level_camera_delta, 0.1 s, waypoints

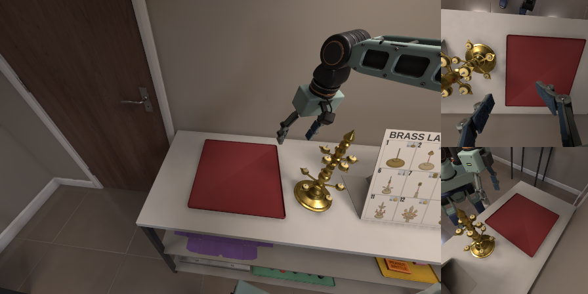R 243 402 458, -3 99 17, -98 0 -19, 90. Camera 728, 0 70 71, 100 0 0

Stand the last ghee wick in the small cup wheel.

done
